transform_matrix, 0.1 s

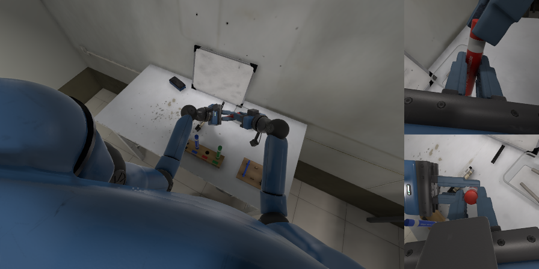R 568 50 982, 47 66 -59, 69 -69 -22, 19. L 585 79 939, 52 -79 -33, -82 -36 -44, 19. Base. Camera 91 26 1603, 45 20 -87, 40 -92 0
right matrix: 0.548 0.692 0.470 0.568 0.307 -0.689 0.656 0.050 0.778 -0.215 -0.591 0.982; gripper: 0.019
left matrix: -0.228 -0.822 0.521 0.585 -0.501 -0.360 -0.787 0.079 0.835 -0.441 -0.330 0.939; gripper: 0.019
base: 0.000 0.000 0.000

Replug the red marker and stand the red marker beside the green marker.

right matrix: 0.552 0.692 0.466 0.568 0.310 -0.689 0.656 0.050 0.774 -0.217 -0.594 0.982; gripper: 0.000
left matrix: -0.233 -0.822 0.520 0.584 -0.497 -0.359 -0.790 0.079 0.836 -0.443 -0.325 0.939; gripper: 0.000
